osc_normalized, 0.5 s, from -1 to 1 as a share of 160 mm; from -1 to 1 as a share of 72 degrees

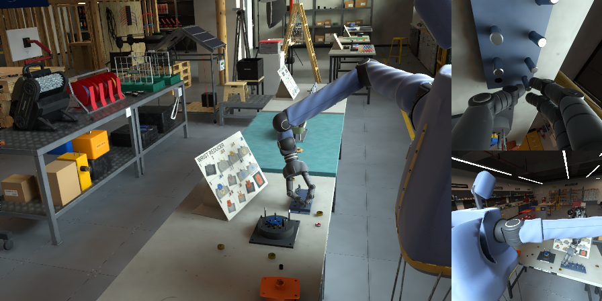R 504 -499 51, -38 38 -85, -93 -13 35, 2, tips 0 -14 176, 15 13 179, -15 9 177. Base. Camera 282 1134 871, 31 -89 -33, -95 -31 -5

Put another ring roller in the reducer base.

[0.002, -0.005, 0.103, 0.000, 0.000, 0.000, 1.00, 0.000, 0.000, 0.000, 0.000, -0.008, -0.003, 0.000, 0.000, 0.000, 0.000, 0.000, 0.000]
